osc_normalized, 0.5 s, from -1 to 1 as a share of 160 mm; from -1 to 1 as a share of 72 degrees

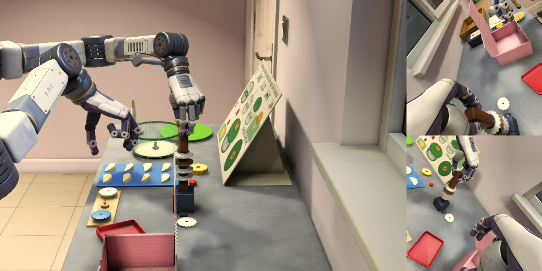R 447 -127 266, 0 0 -100, 91 42 0, 58, tips 15 10 124, 24 83 126, 6 83 125, -10 40 66, -21 39 60. L 598 100 226, 0 0 -100, -40 91 0, 17, tips 11 -30 124, 23 -60 125, 6 -63 125, -10 -42 57, -22 -41 51. Base. Camera 622 -1368 736, 2 94 -34, 100 -2 0

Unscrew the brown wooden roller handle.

[0.000, 0.000, 0.000, 0.000, 0.000, 0.000, -0.22, 0.000, 0.000, 0.000, 0.000, 0.000, 0.000, 0.000, 0.000, 0.000, 0.000, 0.000, 0.000, 0.000, 0.000, 0.000, 0.001, -0.001, 0.000, 0.003, 0.001, 0.703, 0.96, 0.002, -0.005, -0.007, 0.000, 0.000, 0.000, 0.000, 0.000, 0.000, 0.003, -0.007, -0.004, -0.002, -0.006, -0.005, 0.000, 0.000, 0.000]
